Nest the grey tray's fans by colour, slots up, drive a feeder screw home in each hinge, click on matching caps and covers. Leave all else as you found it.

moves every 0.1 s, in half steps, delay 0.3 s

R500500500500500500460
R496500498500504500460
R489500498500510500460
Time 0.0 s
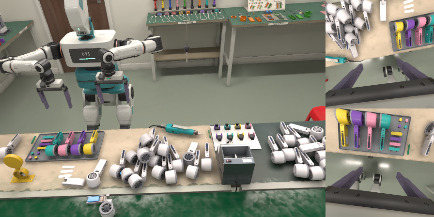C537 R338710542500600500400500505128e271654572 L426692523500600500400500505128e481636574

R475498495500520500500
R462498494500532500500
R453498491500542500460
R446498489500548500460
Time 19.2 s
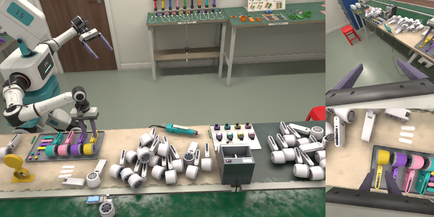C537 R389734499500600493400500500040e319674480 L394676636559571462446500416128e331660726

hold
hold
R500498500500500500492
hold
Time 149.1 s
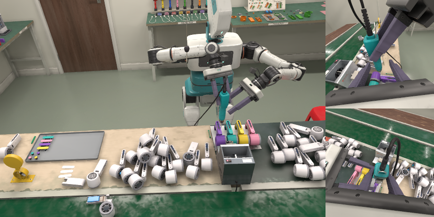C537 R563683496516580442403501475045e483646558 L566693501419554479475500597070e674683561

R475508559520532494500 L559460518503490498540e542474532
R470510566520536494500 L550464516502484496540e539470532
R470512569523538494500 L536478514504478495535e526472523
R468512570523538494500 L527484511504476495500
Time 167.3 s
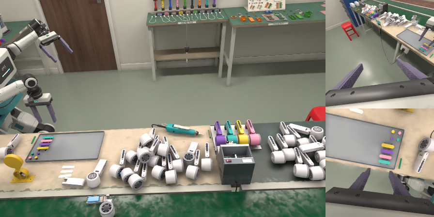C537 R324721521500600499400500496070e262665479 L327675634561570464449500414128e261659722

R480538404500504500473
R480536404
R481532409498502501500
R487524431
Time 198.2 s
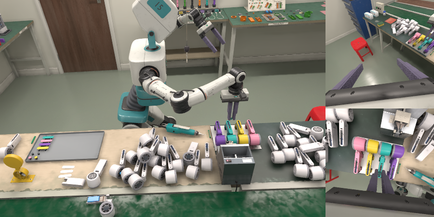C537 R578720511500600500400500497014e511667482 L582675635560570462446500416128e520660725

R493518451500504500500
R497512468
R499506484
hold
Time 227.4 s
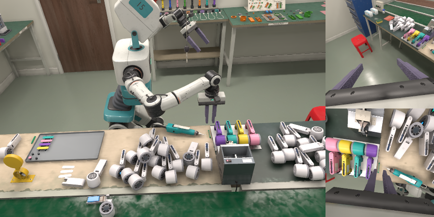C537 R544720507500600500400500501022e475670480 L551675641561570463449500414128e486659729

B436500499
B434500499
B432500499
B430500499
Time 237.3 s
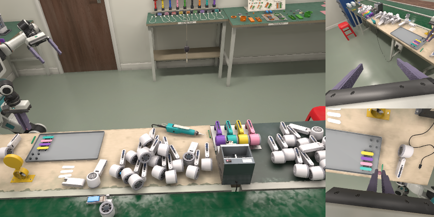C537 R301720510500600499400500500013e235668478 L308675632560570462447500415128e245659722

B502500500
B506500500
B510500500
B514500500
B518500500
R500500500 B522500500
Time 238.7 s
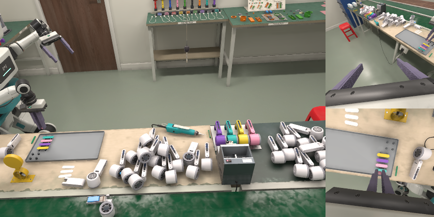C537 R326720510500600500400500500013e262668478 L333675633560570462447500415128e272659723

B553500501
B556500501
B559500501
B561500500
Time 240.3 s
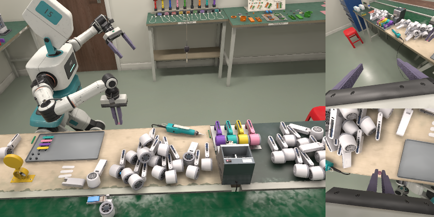C537 R436720513500600500400500499013e374668480 L442675635560570462447500415128e382659724

B575500501
B575500500
B575500500
B574500501
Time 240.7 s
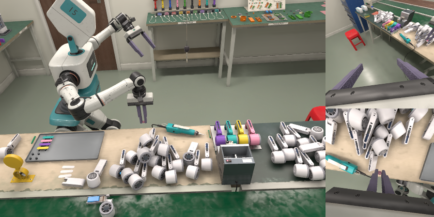C537 R469720513500600500400500499013e408668481 L475675636560570463447500415128e415659725

B572501501
B571500501
B570500500
B568500500
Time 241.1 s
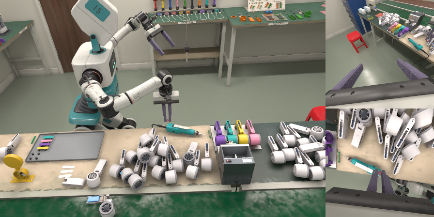C537 R502720514500600500400500499013e440668481 L507675637560570463448500415128e447659726

B566500501
B564500501
B561500500
B559500500
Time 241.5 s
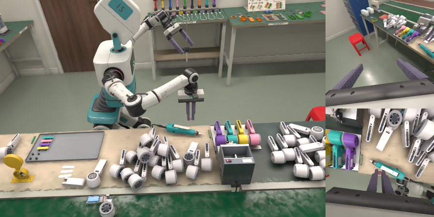C537 R529720515500600500400500499013e463668482 L534675637560571463448500415128e470659727

B557500501
B554500501
B551500500
B547500500
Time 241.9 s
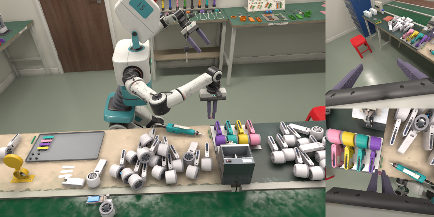C537 R559720516500600500400500499013e497668483 L564675638560570463448500415128e503659727

B544500500
B541500501
B538500501
B534500500
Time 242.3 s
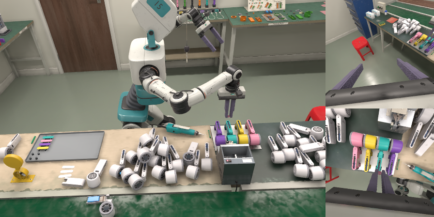C537 R578720516500600500400500499013e513668483 L584675639560571463448500415128e519659728

B530500500
B526500500
B523500500
B519500500
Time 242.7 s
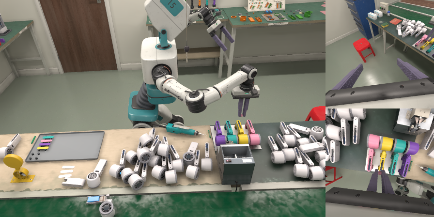C537 R595720517500600500400500499013e530668484 L600675640560571463448500415128e536659728

B515500500
B510500500
B506500500
hold
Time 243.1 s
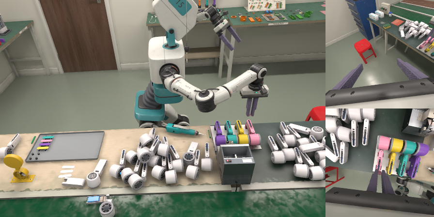C537 R606720517500600500400500499013e542668484 L611675640560571463448500415128e547659729

hold
hold
R498504482500500500490
R496510462
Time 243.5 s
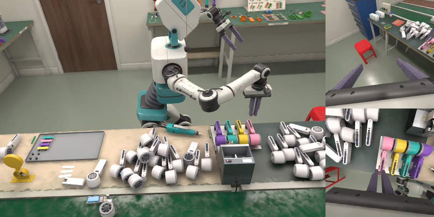C537 R609720517500600500400500499013e543668484 L614675640561570463448500415128e549659729

R492516435500502500500
R489520420
R490518429500502500500
R494512453
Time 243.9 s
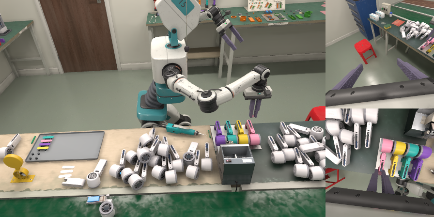C537 R608722512500600500400500499013e539670482 L613675640561570463448500415128e549659729

R499504477
hold
R499500498
hold
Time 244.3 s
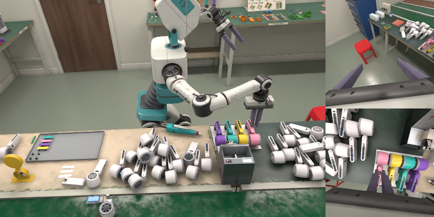C537 R606725499500600500400500500013e535671479 L614675640561570463448500415128e549659729

hold
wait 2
R500512500
R500524500
R500530500500502500500
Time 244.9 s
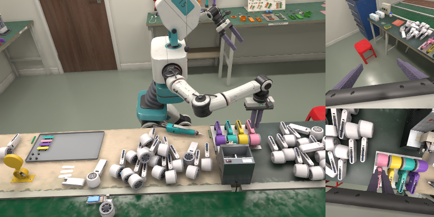C537 R606725498500600500400500500013e535671479 L614675640561570463448500415128e549659729

R500528500
R498526501
R500520500
R500518500
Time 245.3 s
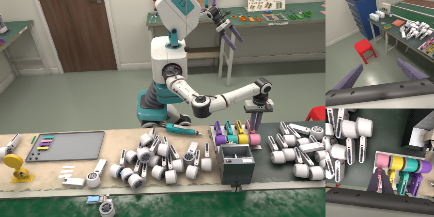C537 R606730498500600500400500501013e534673479 L614675640561570463448500415128e549659729

R500520500
R500528500501500502500
R500534500
hold
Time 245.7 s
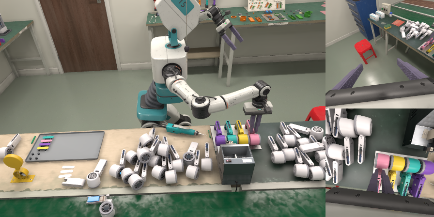C537 R606732498501600499400501501013e534674479 L613675640561570463448500415128e549659729

hold
hold
R500526500
R500518500
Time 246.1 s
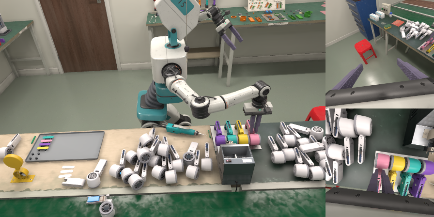C537 R606733498501600500400501501013e534674479 L613675640561570463448500415128e549659729

R500510500
R500502500501500502510
R500502500500500500509
hold
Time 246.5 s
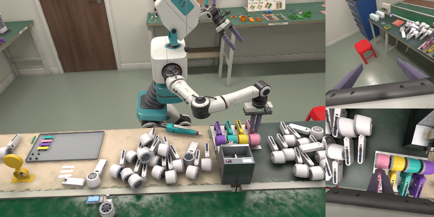C537 R606733498500600500400500501013e534674479 L613675640561570463448500414128e549659729

hold
R500496500
R500486500
R501476502
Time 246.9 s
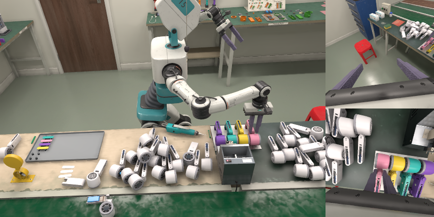C537 R606733498500600500400500501022e534674479 L614675640561570463448500415128e549659729

R500464507
R500454517500500500540
R501458533500500500540e516480509
R501470548500500500540
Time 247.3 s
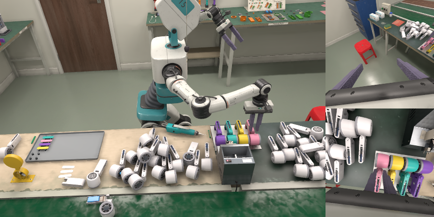C537 R606728499500600500400500501022e534673479 L614675640561570463448500415128e549659729

R502482545500498500540
R500490532500498500521
R500496514501500502500
hold
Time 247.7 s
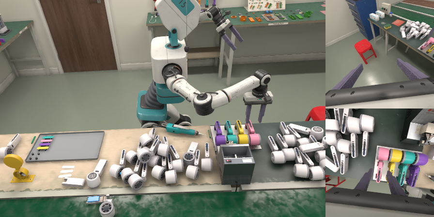C537 R606721507501600500400501500072e538670481 L614675640561570463448500414128e549659729

hold
hold
R500500500
B498500500
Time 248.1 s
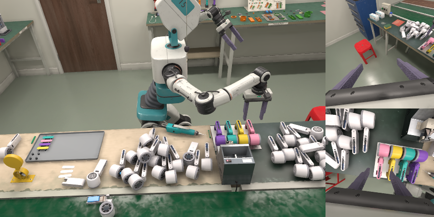C537 R606720509500600500400500500075e539669481 L614675640561570463448500415128e549659729

B495500500
B490500500
B485500500
B481500500
B477500499
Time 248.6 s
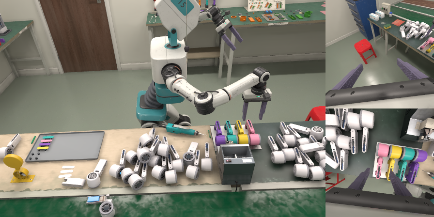C537 R604720509500600500400500500075e537669481 L612675640560570463448500415128e547659729

B473500499
B469500500
B466500500
B462500499
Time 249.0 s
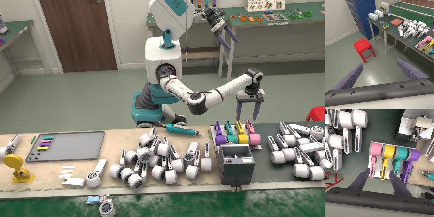C537 R594720509500600500400500501075e527669481 L602675639560570463448500415128e537659728

B458500499
B455500500
B452500500
B448500499
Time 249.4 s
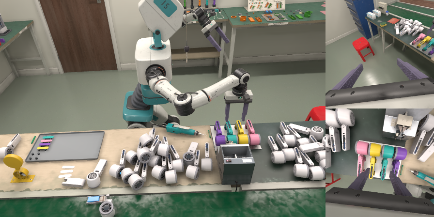C537 R578720508500600500400500501075e510669481 L585675639560570463448500415128e521659728

B445500499
B442500499
B440500499
B437500499
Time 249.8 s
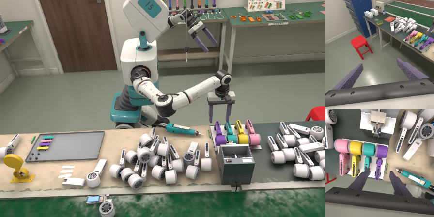C537 R555720507500600500400500501075e487669480 L563675638560570463448500415128e499659727

B435500499
B433500499
B431500499
B430500499
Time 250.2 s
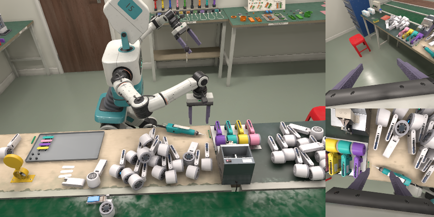C537 R531720507500600500400500501075e467669479 L540675637560570463447500415128e479659727

B428500499
B427500499
B426500499
B425500499
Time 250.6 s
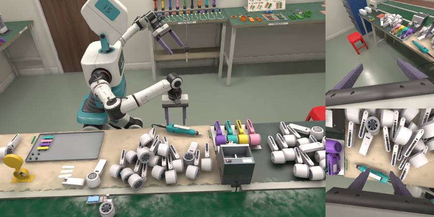C537 R501720506500600500400500501075e437669479 L509675636560570462447500415128e450659726

B425500499
B425500499
B424500499
B424500499
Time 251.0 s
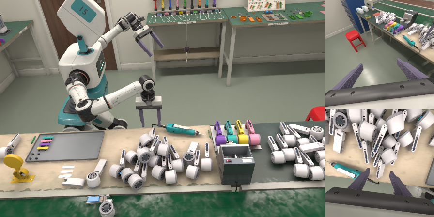C537 R468720505500600500400500502075e404669478 L477675636560570462447500415128e418659725

B425500499
B426500499
B427500499
B428500499
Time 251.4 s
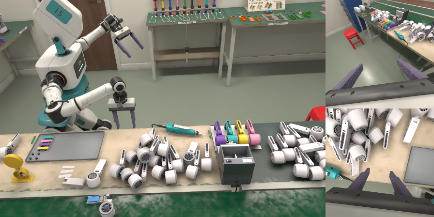C537 R430720504500600500400500502075e362669477 L440675635560570462447500415128e377659725

B430501499
B432501499
B433500499
B435499499
